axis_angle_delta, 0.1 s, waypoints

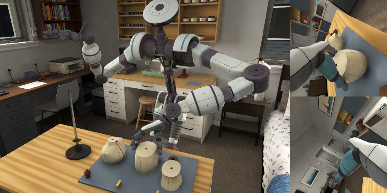R 604 -449 673, 87 49 6, 49 -87 2, 119, tips 21 -14 152, 30 130 154, 6 130 155. L 597 254 99, 51 15 -85, -29 96 0, 119, tips 22 14 152, 30 -129 154, 5 -130 154. Camera 1344 821 754, -74 -57 -35, -60 80 -2

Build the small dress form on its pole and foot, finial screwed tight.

right position: -0.1 0.0 0.0; thumb: 0.0 0.0 0.0; index: 0.0 0.0 0.0; middle: 0.0 0.0 0.0
left position: 0.0 0.0 -0.5; rotation: 0.15 -0.98 0.14 0.3; thumb: 0.0 0.0 0.0; index: 0.0 0.0 0.0; middle: 0.0 0.0 0.0
